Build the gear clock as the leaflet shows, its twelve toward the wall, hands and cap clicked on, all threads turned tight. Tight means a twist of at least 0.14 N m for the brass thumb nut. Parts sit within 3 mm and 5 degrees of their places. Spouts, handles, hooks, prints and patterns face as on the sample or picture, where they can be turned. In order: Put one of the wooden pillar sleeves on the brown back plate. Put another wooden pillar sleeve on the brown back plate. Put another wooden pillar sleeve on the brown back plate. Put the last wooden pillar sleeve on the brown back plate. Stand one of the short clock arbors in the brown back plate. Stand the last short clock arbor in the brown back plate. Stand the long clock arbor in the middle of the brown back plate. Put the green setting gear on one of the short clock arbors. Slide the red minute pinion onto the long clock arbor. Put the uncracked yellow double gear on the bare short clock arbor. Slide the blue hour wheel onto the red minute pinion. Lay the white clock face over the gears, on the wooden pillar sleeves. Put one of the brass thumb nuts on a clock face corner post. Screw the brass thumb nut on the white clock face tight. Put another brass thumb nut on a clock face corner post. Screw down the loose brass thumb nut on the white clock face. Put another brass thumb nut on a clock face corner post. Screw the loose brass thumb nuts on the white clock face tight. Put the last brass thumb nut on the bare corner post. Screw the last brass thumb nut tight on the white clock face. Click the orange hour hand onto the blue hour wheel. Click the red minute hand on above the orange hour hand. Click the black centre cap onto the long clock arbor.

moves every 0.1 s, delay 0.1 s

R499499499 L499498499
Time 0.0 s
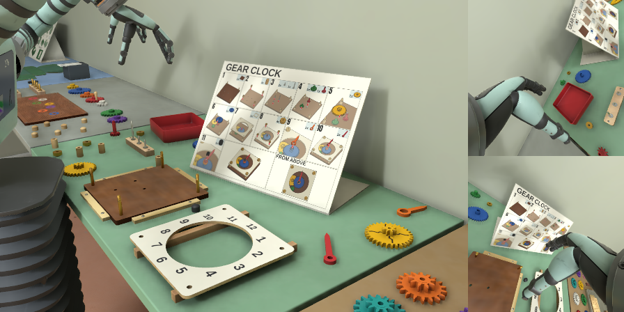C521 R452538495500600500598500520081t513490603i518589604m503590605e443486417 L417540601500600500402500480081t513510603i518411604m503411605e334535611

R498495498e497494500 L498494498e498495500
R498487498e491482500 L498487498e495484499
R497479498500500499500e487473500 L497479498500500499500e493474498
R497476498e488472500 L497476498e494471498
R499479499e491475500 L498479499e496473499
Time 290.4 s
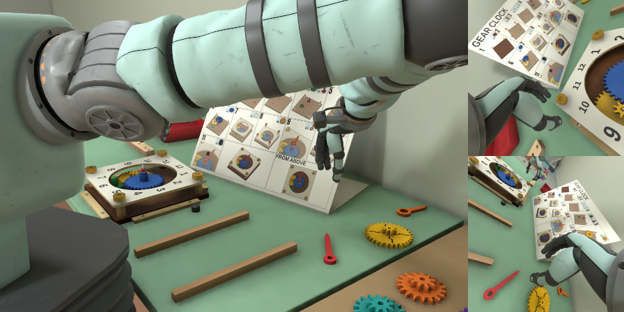C521 R542579437500600500480500598042t513512605i520566605m506566606e543507347 L443592532500600500403500475040t513487604i520435605m505435605e363519496

L458471517500508499500
L462475516499507500500e477497496
L467480513499506501500e485496497
L475488510500504500500
L483495507
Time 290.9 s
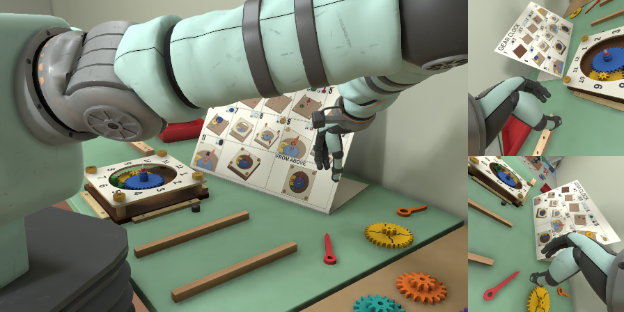C521 R541579437500600500480500598042t513512605i520566605m506566606e543507347 L421579540501600500401501488040t513487604i520434605m505435605e344517493

L490498503
hold
L499499499
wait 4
L500498499
hold
hold
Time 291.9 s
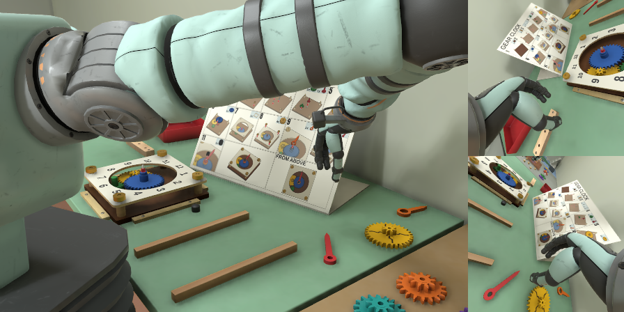C521 R541579437500600500480500598042t513512605i520566605m506566606e543507347 L419579541501600500401500489040t513487604i520434605m505435605e343517492

hold
Rt500498501i500504501m499496498
Rt500491501i498511501m498483489
Rt500483500i495518500m499472473
Rt500481498i495518498m500477465
Ri495512497m501488473
Rt500493498i497505498m501498484
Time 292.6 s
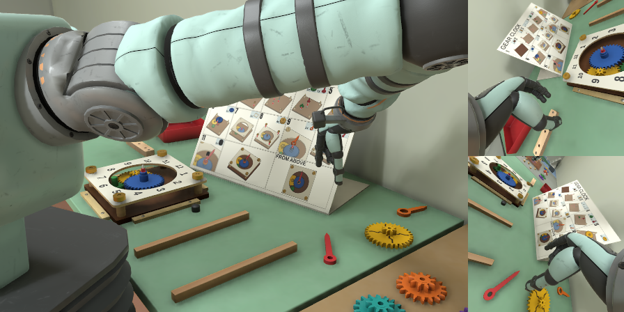C521 R541579437500600500480500598053t513497605i516584606m504540580e543507347 L419579541501600500401501489040t513487604i520434605m505435605e343517492

Rm501499493
Rm500500496
Rt500499500
Rm500500499
Rt500504501i500499500
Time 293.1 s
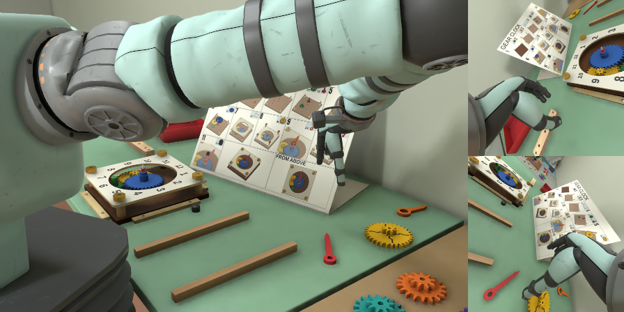C521 R541579437500600500480500598061t513489603i513588604m505537563e543507347 L419579541501600500401501488040t513487604i520434605m505435605e343517492

R507503503500502500500t500510499i500493500
R517510509500504500500t500513494i500488493
R527518515500506500500t500514488i500489490
R534522519500507500500t500511488i500490487
R538524521500508500500t500506496i500496497
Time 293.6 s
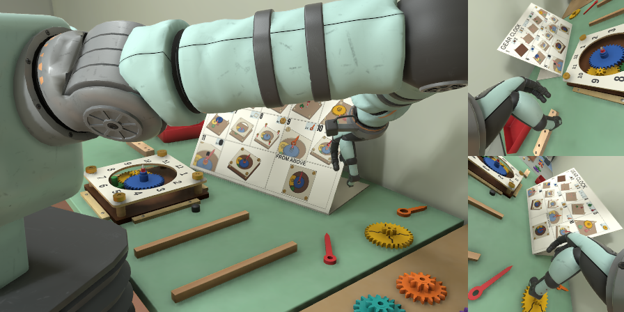C521 R553586444500600500488500599034t513507594i513572596m505537563e546516354 L419579541501600500401500488040t513487604i520434605m505435605e344518492

R538524521500509499500t500503499i500497500m500500498
R538524521501509499500t500500498i500499497m500499500
R538524521501509499500t500502497i500498496
R538524521500510499500t500502498i500498497m500500501
R538524520500510499500t500501499i500501500
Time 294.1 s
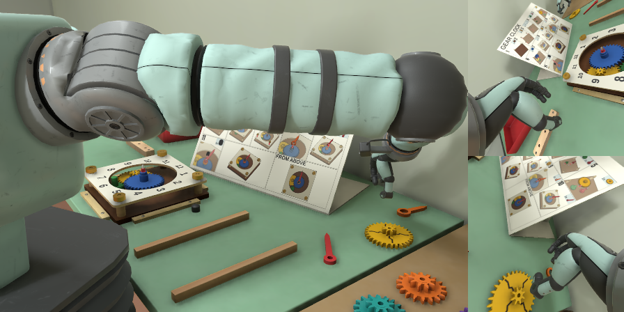C521 R572600455499600500503500600029t513511591i513568592m505536562e548530366 L419579541500600500401500488040t513487604i520434605m505435605e343517492

R534522519500509498500t500501500i500499500
R529520516500507498500
R521518511501504498500t500501500
R513515507501502499500
R506509503
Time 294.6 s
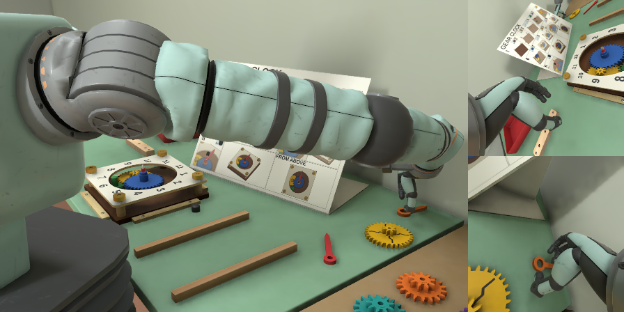C521 R588613464499600500515500599027t513512591i513567592m505537563e542546388 L419579541500600500401500488040t513487604i520434605m505435605e343517492

hold
R499498500
hold
Rt500501500i500499500
R498500500500500499500t501505500i501495500
R498503500
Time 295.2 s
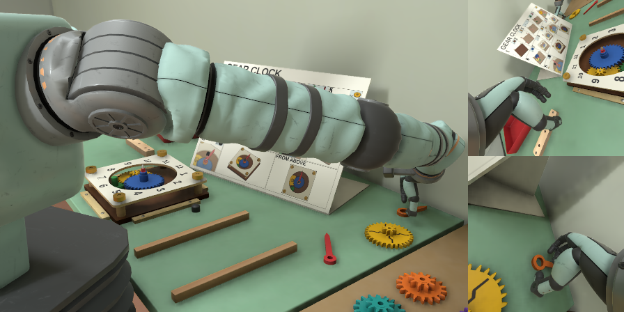C521 R589614465500600500515500599026t513513591i513566592m505537563e541547390 L419579541501600500401501488040t513487604i520434605m505435605e343517492

R498506500i501495500
R498506499i500495500
R498504499i500495500
Rt499497500i500495500
R499499498t499496500i500495500
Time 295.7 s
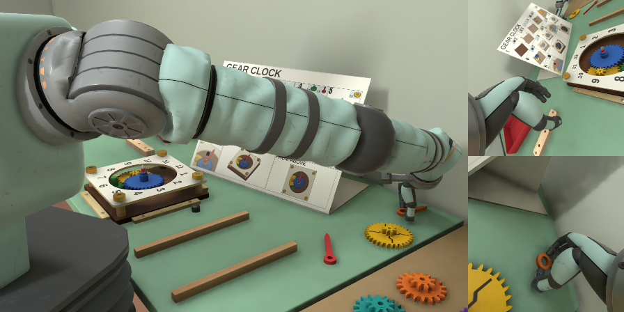C521 R588617465500600500515500599018t514517591i514559592m505537563e540549391 L419579541501600500401500489040t513487604i520434605m505435605e343517492

Ri501495500
Ri501495500
Ri501495500
Ri500495500
Rt500502500i500499500m500500499
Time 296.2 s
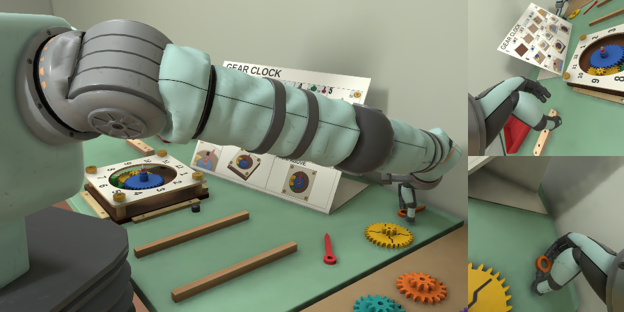C521 R588617465500600500515500599018t513513591i515552592m505537563e540549391 L419579541501600500401501488040t513487604i520434605m505435605e343517492

Rt500505499i500499499m500500497
hold
Rt501505499i501496499m500500497
Rm500500497
hold
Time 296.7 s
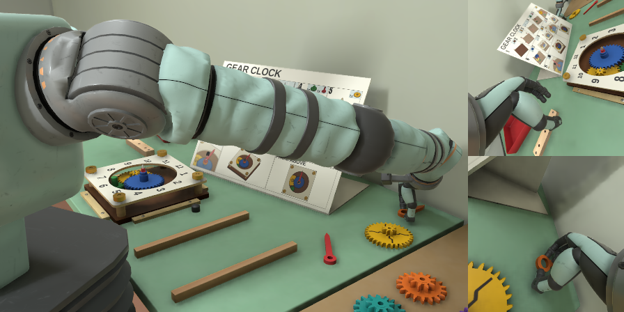C521 R588617465500600500515500599015t513517591i515552591m505537560e540549391 L419579541501600500401501489040t513487604i520434605m505435605e343517492

R498488500
R498472500t500502499i500495498m500500497
R497458499e511472484
R495448497e512465482
R490445494500500500500
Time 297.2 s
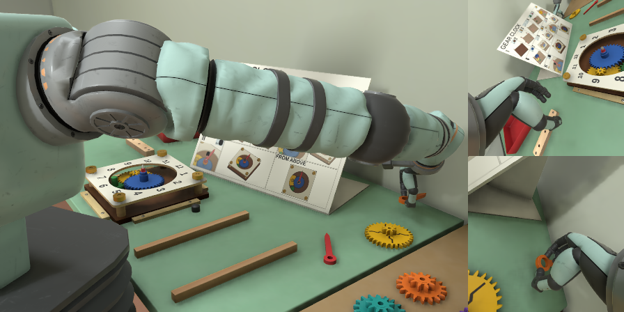C521 R588604465501600500515500599015t514518591i515553592m505537555e545538384 L419579541500600500401500489040t513487604i520434605m505435605e343517492

R485446493
R473460492
R459478490
R450492495
R446499503500499501500
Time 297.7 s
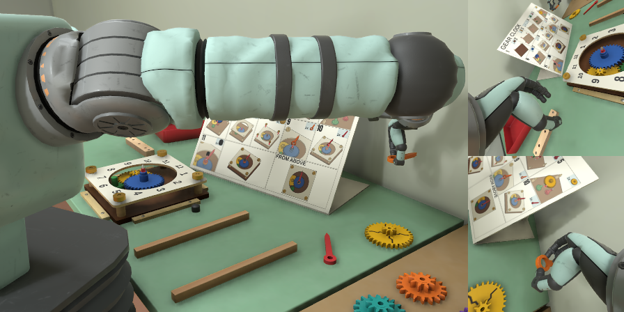C521 R574585461502600500516500599015t514518591i515553592m505537555e548522369 L419579541501600500401501489040t513487604i520434605m505435605e343518492

R445502510500496501500
R445503513500494501500
R446503515500494500500
R447503516500494500500
R448503516500495501500e499507523
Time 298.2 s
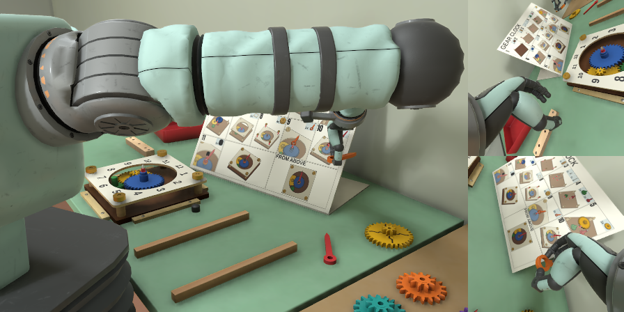C521 R547586466501600500509500600015t514518591i515553592m505537555e548522371 L419579541500600500401500489040t513487604i520434605m505435605e343518492

R448503516500495501500
R448502516500495500500
R448503516500496500500
R448503517500496501500
R448503517500495501500t498502499i501494497m500501499
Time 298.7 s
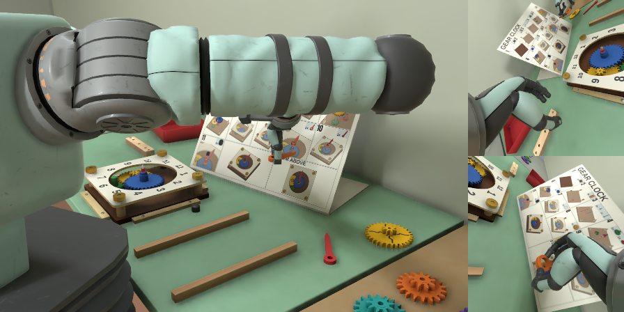C521 R518589474501600500500500600015t514518591i515553592m505537555e546528385 L419579541501600500401500488040t513487604i520434605m505435605e343517492

R448503517500495500500
R449503516501496500500
R449503516501496501500
R448503516500496500500
R449503516500496500500
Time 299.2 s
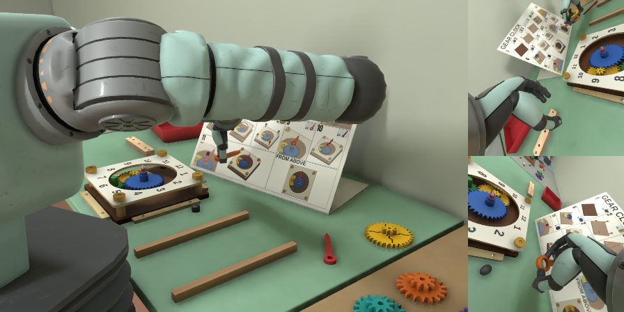C521 R489592484501600500491500600015t512518591i515553592m505538554e538536404 L419579541501600500401500488040t513487604i520434605m505435605e343517492

R449503516500495500500e473508537
R449503517501495500500e470507536
R449503516501495500500
R454504514500495500500
R459504512500496501500
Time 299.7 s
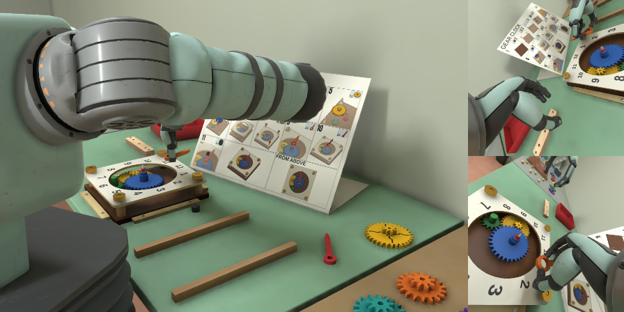C521 R457594494501600500481501598015t512518591i515553592m505538554e518542427 L419579541501600500401501488040t513487604i520434605m505435605e343517492

R469506509501498501500
R480508506
R490506502
hold
hold
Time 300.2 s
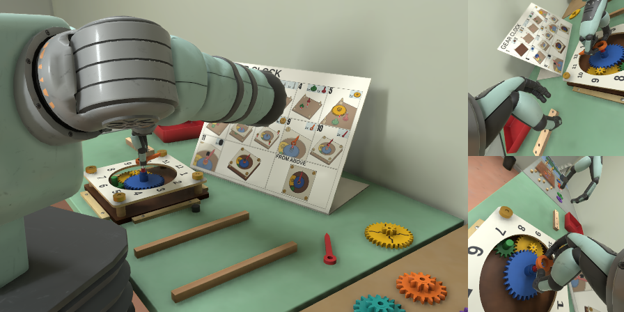C521 R444598497501600500479500598015t512518591i515553592m505538554e510545432 L419579541501600500401501488040t513487604i520434605m505435605e343517492

hold
hold
hold
R502499498
hold
Rt501502499
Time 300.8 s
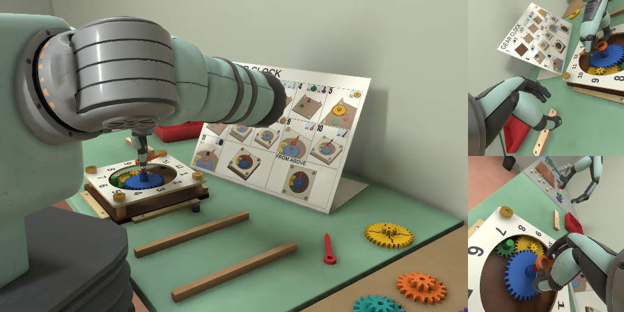C521 R445599497501600500479500598015t512518591i515553592m505538554e510545431 L419579541501600500401501488040t513487604i520434605m505435605e343517492

R501498499
hold
R500498499500501500500
R501499498501508500500
R501499498502514500500
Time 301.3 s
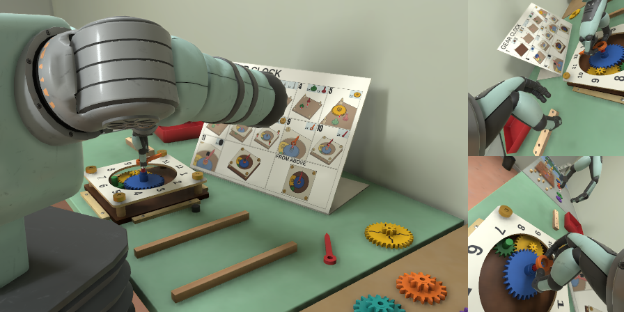C521 R445598498500600500481500598015t513517591i515553592m505538554e510546431 L419579541501600500401501488040t513487604i520434605m505435605e343517492

R501499498502516500500
R501499498501515500500
R501500498501509500500
R501501498
R500504498500500500500
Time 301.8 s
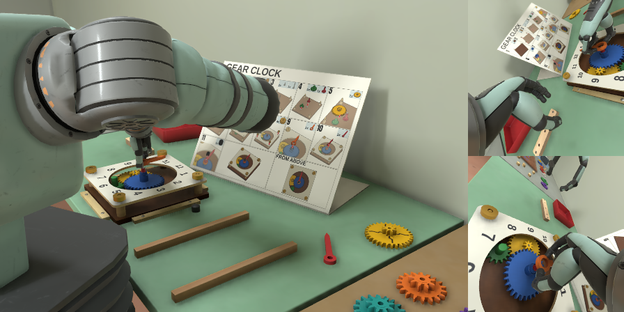C521 R445599497501600503504497600015t513517591i515553592m505538554e507548432 L419579541501600500401501488040t513487604i520434605m505435605e343517492

R500506498
R500508498
R500509498
R500507499
R501505499
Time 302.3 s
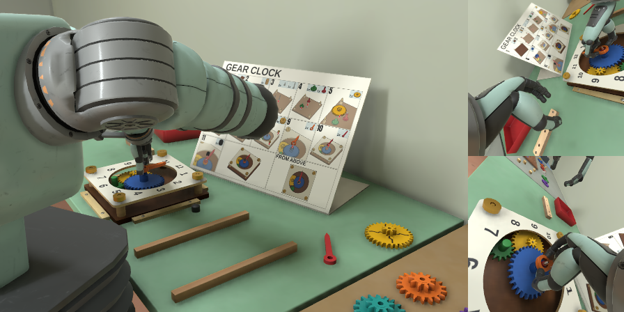C521 R445604497501600502504498600015t513517591i515553592m505538554e506551431 L419579541501600500401501489040t513487604i520434605m505435605e343517492

hold
hold
hold
R500499498i501495498
R500499498500498500500t500501499i501497499
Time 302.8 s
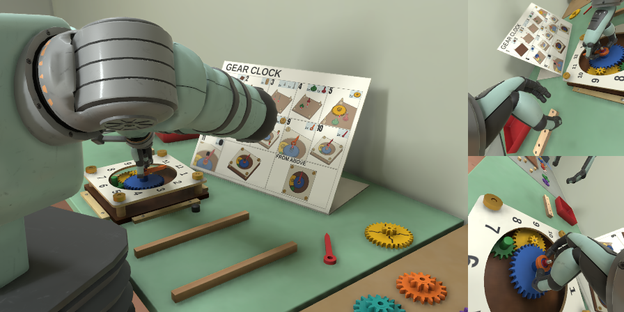C521 R445605497501600502504498600015t513517591i515553592m505538554e506552431 L419579541501600500401501488040t513487604i520434605m505435605e343517492

R500500498501497500500t500499500i500499500
R500500498501498499500i500501500
Rt500498500i500502500e500496501
R500499498t500497500i500502500
R501498498t499496500i499503500
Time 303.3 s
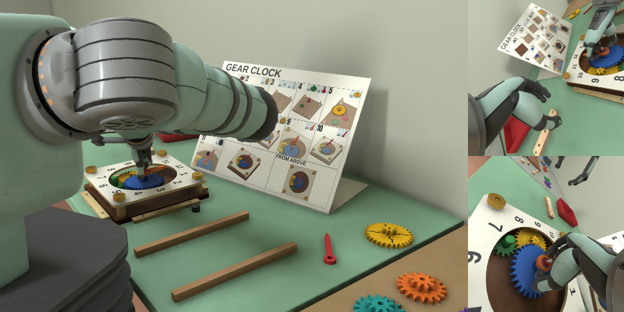C521 R445605497501600503501497600018t513516591i515555592m505538554e507551431 L419579541501600500401501488040t513487604i520434605m505435605e343517492

R501493497498500501500t499496500i498509500m500499503
R501489496497500501500t500499499i499508499m500500505
R501491497t501502499m500500505
Rt501503500m500500505
hold
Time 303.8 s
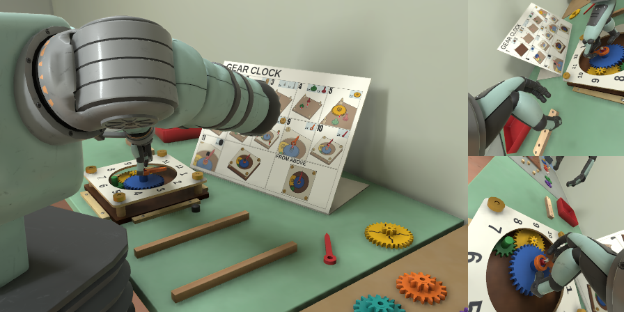C521 R445603496501600500501500600025t513513590i514563591m505537558e507549431 L419579541501600500401501489040t513487604i520434605m505435605e343517492

Rm500499503
Rt500502500i500497500
Rt501507500i501492501m500500501
R501500498500500501500t501509500i501494500
Rt500506498i501495498m500500499
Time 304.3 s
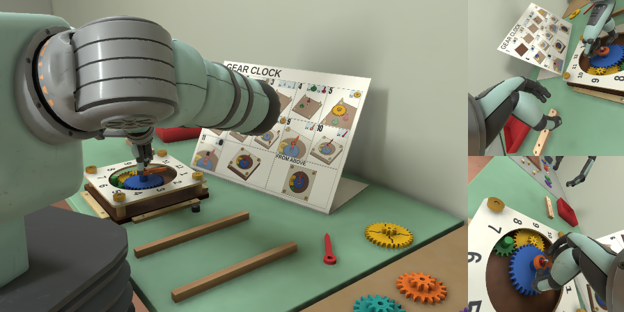C521 R445603496500600500501500600017t514518591i514559592m505536562e507549431 L419579541501600500401501488040t513487604i520434605m505435605e343517492

Rt500498500i500498500m499500500
R500498499t500499500i500496501m499500500
Rt500503499i501494499m500500499
Rt501515494i503485492m501500498
Rt500503500i500499500m501500501
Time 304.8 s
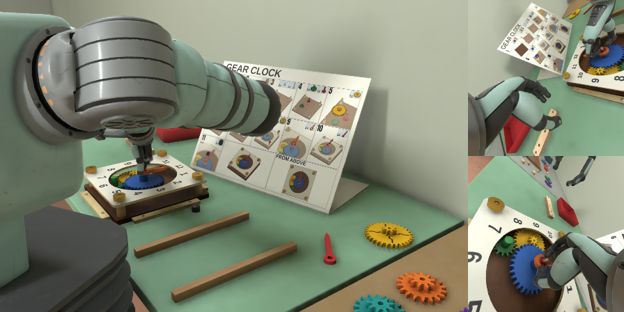C521 R445603496500600500501500600005t514526589i516549589m505536561e508549431 L419579541501600500401501488040t513487604i520434605m505435605e343517492

Rt501502500i500499501m500500501
Rt501506498i501494498m500500498
Rt500499502i499503502m500500501
R500500498t500497502i499506502m500500501
R500505498i499507502
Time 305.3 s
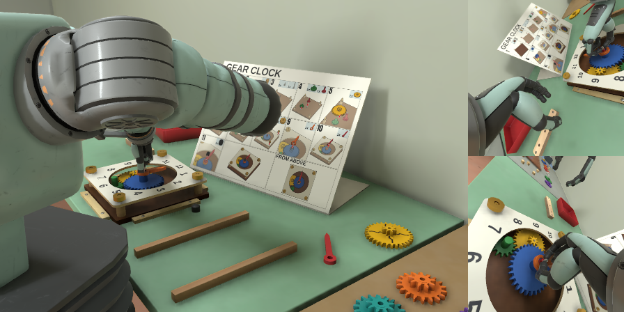C521 R445603496500600500501500600003t515528590i515550591m505536562e508549431 L419579541501600500401501488040t513487604i520434605m505435605e343517492

R500509499i499503501
R501511499
R501513498t500498502
R501513499i499502503
R501512499i499502503
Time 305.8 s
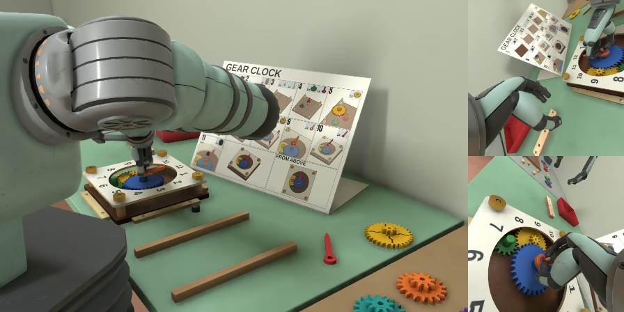C521 R445605496500600501501499600004t514527588i515552589m505536562e507550431 L419578540501600500401501488040t513487604i520434605m505435605e344518492

R501505499t500504500i500497500m500500499
R501499499t501509498i501492498m500500497
R500497499t502513496i502489496
R500497498t501509497i501493497m500500497
Rt501505499i501496499m500500497
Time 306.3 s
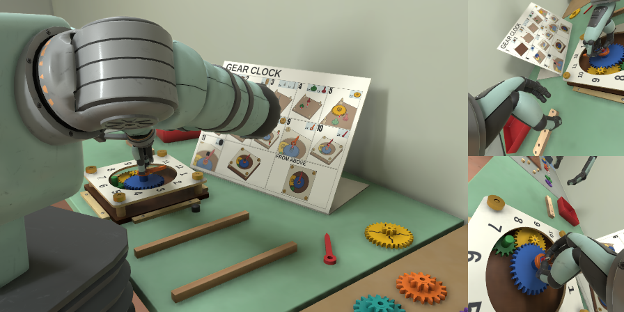C521 R445604496500600500501500600000t515531588i516549589m505536560e507550431 L419579542501600500401501489040t513487604i520434605m505435605e344518492

Rt500500501i500500501
Rt500496502i499503502m500500497
Rm500501499
Rm500500502
Rt500497501m500500503
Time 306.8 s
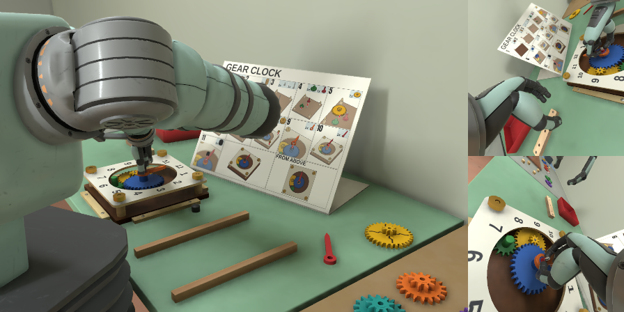C521 R445604496500600500501500600003t515529590i515551591m506537557e507550431 L419579541501600500401501488040t513487604i520434605m505435605e343517492

Rm500500503
Rt500495501i500503500m500500502
R500501499t499491502i499508501m500500502
Rt499488501i499511501m500500502
Ri498511501m500500503
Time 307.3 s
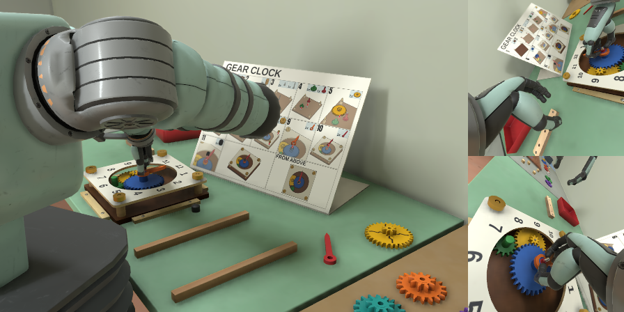C521 R445604496500600500501500600012t514522590i514557591m506536560e507550431 L419579541501600500401501488040t513487604i520434605m505435605e343517492

Rt499490501
R501498498t500493500
R504487495i500500499
R508475492500499500500t500498500i500499500
R520479483500496500500t501502500
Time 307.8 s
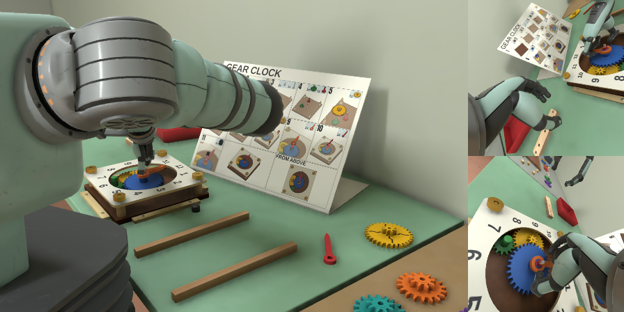C521 R447599494500600500500500600025t513512590i513564591m506536563e510547430 L419579541501600500401501489040t513487604i520434605m505435605e343517492

R533491473500492500500
R539500467500489500500t500502500e541492466
R542504465500488500500
R543506465499488500500t499501500
R543506465499488500500
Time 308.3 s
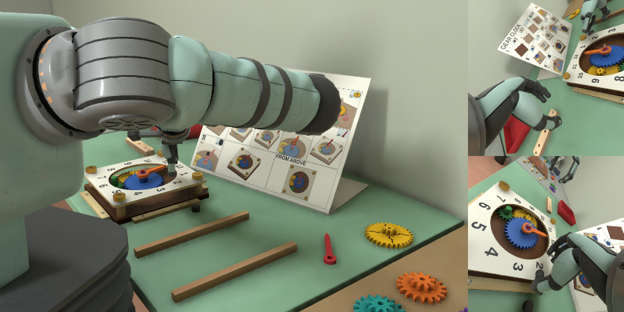C521 R466598480500600501483499599023t514514590i513563592m506536563e528544416 L419579541501600500401501489040t513487604i520434605m505435605e343517492

R542506465499488500500
R542506465499488500500
R543506465500489500500
R543506465500489500500
R542506465499489500500
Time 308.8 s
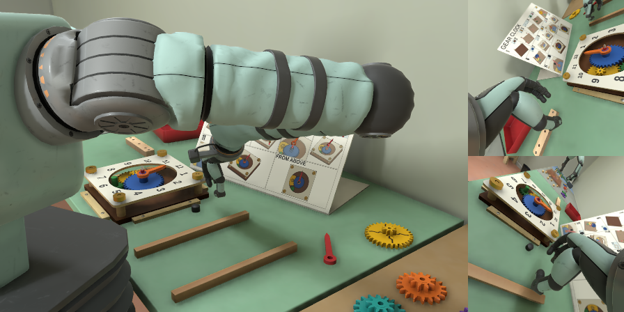C521 R493603460500600500460500591022t513515590i513563592m506536563e546533384 L419579541501600500401501488040t513487604i520434605m505435605e343517492

R542506465499489500500
R542507465499489500500
R542506466500489500500
R542506466500489499500
R541506466499488499500
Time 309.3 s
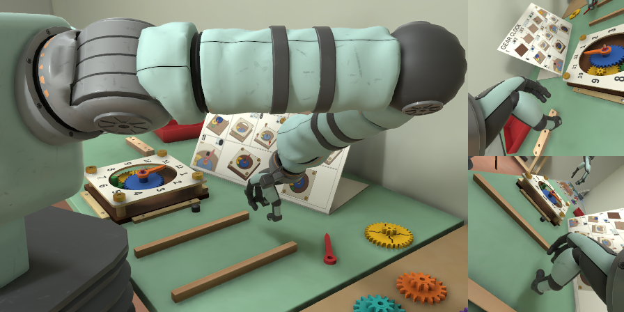C521 R517607441500600500442500581022t513515590i513563592m506536563e548522365 L419579541501600500401501489040t513487604i520434605m505435605e343517492

R539506467499486500500
R537505468500485501500
R533505472501488500500
R528506477500492500500
R520508483
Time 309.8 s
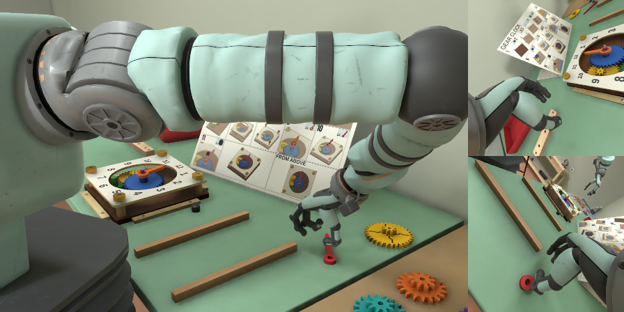C521 R536610427500600500426500567022t513515590i513563592m506536563e547523356 L419579541501600500401501488040t513487604i520434605m505435605e343517492

R513509488
R507506493500500499500
hold
hold
hold
hold
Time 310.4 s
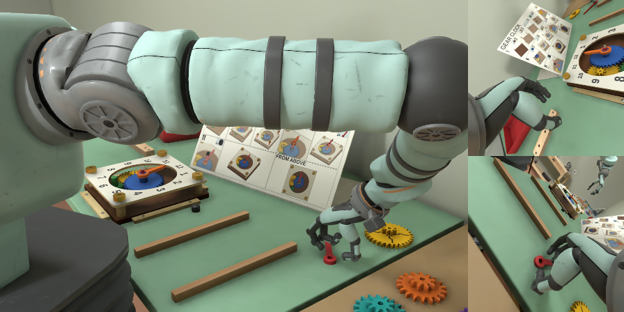C521 R542614423500600500425500566022t513515590i513563592m506536563e547525354 L419579541501600500401501488040t513487604i520434605m505435605e343517492

hold
R498498500
R497498501
hold
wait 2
R499503499t501504500i501495500
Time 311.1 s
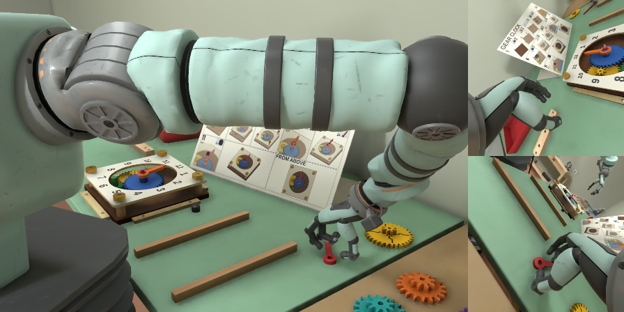C521 R541614423500600500425500566022t513515590i513563592m506536563e547525354 L419579541501600500401500488040t513487604i520434605m505435605e343517492

R499507500e501505505
R499508500i501495500e501506505
R499507500t500503500i500495500e501506505
R499504499i500495500
Rt500503500i500495500
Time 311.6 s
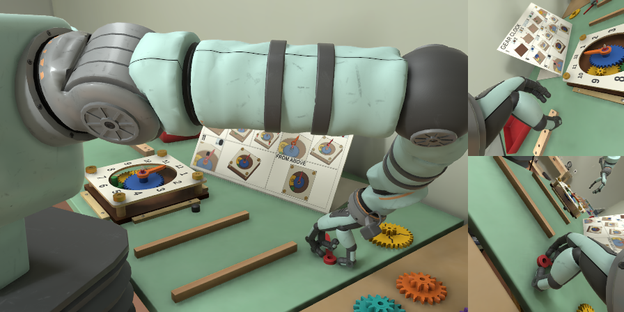C521 R541617423500600500425500566015t514519590i514557592m506536563e547527356 L419579541500600500401500488040t513487604i520434605m505435605e343518492

Rt501503500i501495500
Rt501503500i501496500
Rt500500499i500499500m500500499
Rt500502499i500498499m500500498
Rm500500497
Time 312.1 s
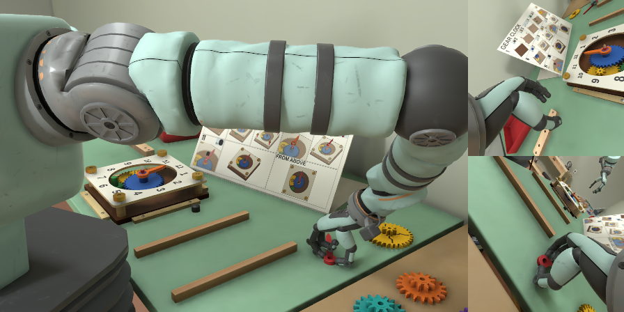C521 R541618423500600500425500566011t514522590i515553591m506536562e547527356 L419579541501600500401501488040t513487604i520434605m505435605e343518492

R500499499t500504499i500496499m500500497
Rm500500497
Rm500500497
hold
Ri501496499m500500497
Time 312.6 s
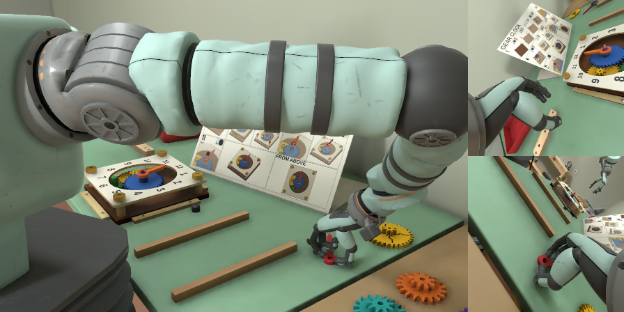C521 R541618423500600500425500566009t514523590i515553591m506537558e547527356 L419579541501600500401501488040t513487604i520434605m505435605e343518492

R499498500
R493489505
R485479512
R475479518500504500500m500501499
R468484524500509500500
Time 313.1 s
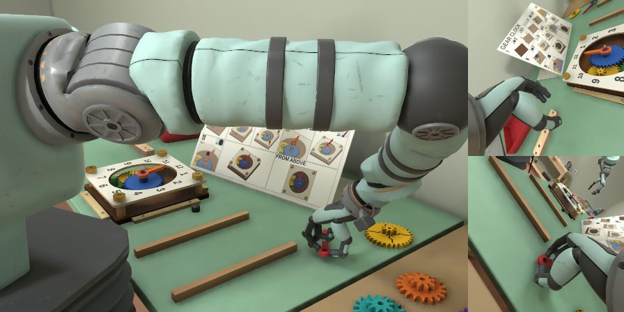C521 R537612427500600499426501567009t514524590i515553592m506537555e547523357 L419579541500600500401500488040t513487604i520434605m505435605e343518492

R463488528500512500500
R460490531500513500500e503497523
R458491533500512500500e503496532
R457491533500511500500e502498536
R457491533500511501500e500504538
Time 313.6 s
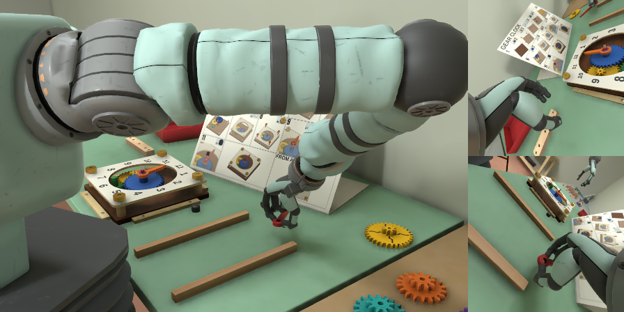C521 R515607443501600499442502581009t514524590i515553592m506538554e548521371 L419579541500600500401500488040t513487604i520434605m505435605e343517492

R457491533501511501500e498514536
R457491533501511500500e496522535
R458490533501512500500
R459491532501512500500
R459491532501512500500
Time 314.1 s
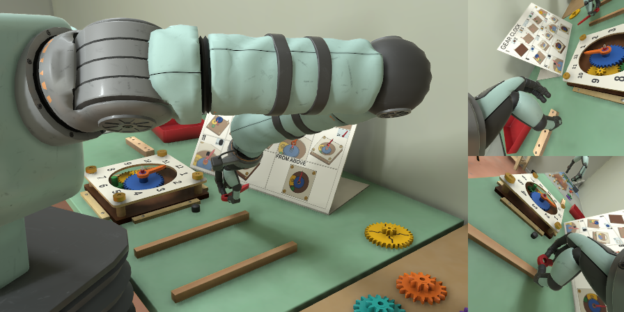C521 R491603461500600499460501592009t514524590i515553592m506538554e544532391 L419579541501600500401500488040t513487604i520434605m505435605e343517492

R458491533501512500500
R458491533500511500500
R458491532500511500500
R458491532501512500500
R460492531501513500500e463506544
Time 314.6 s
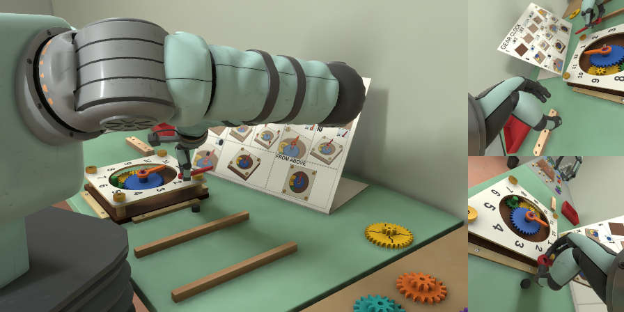C521 R467598480500600499481501598009t514524590i515553592m506538554e529540417 L419579541501600500401501488040t513487604i520434605m505435605e343517492

R462493529500513500500e461502540
R466495526500511500500t500501499i501495497
R472497522501508500500
R479501515
R487504510
